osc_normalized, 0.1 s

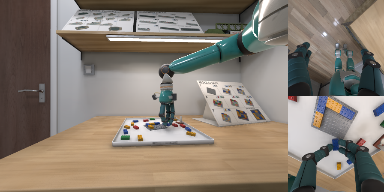R 395 -462 40, 0 -1 -100, 6 -100 1, 12, tips 0 -15 145, 12 13 147, -12 13 147. L 470 156 219, 0 0 -100, 0 -100 0, 126, tips 0 75 145, 12 -74 147, -12 -74 147. Base. Head -46 0. Camera 158 -65 161, 70 -72 0, -72 -70 0

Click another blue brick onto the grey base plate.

[0.070, -0.030, 0.000, -0.002, -0.001, -0.185, 1.00, 0.000, 0.000, 0.000, 0.000, 0.000, 0.000, 0.000, 0.000, 0.000, 0.000, 0.000, 0.000, 0.000, 0.000, 0.000, -1.00, 0.000, 0.000, 0.000, 0.000, 0.000, 0.000, 0.000, 0.000, 0.000, 0.000, 0.000, 0.000, 0.000, 0.000]
